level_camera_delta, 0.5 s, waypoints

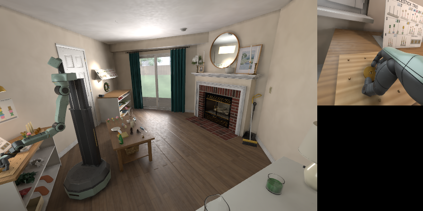R -1444 842 967, -7 93 -37, -98 0 18, 26, tips 22 25 129, 22 87 130, 8 52 89, -14 48 79. Base. Camera 853, -1 29 96, 100 4 0

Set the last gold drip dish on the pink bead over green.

R500500500500500500485t500508500i501491497m500500496r500500495 B500500500
